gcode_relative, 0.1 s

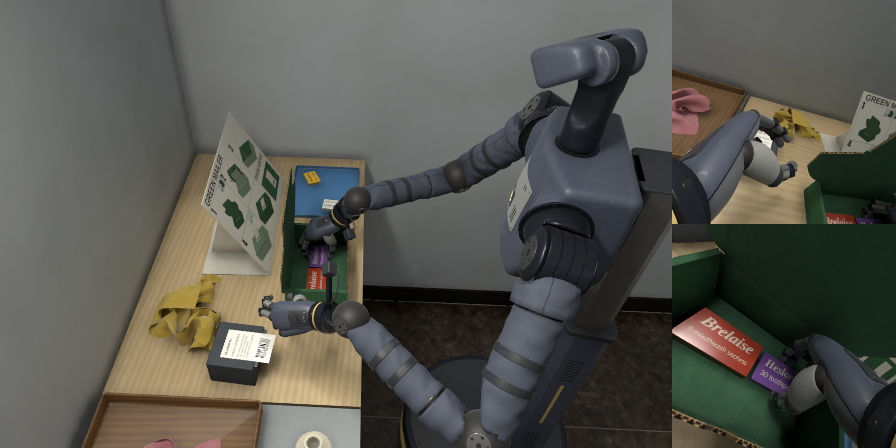R 583 -94 823, -1 0 -100, 98 21 0, 44, tips 14 17 124, 23 76 126, 6 76 125, -10 43 56, -22 42 51. L 584 212 996, 42 -69 -59, -85 -52 0, 30, tips 15 -25 124, 23 -69 125, 7 -69 125, -10 -41 66, -21 -39 59. Base. Camera 296 906 1949, 17 -70 -69, -97 -24 1

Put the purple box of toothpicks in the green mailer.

T1 G91 G1 X0.2 Y0.1 Z-1.0 A0.0 B0.0 C0.0 S29.5
T2 G91 G1 X0.0 Y0.0 Z0.0 A0.0 B0.0 C0.0 S30.0
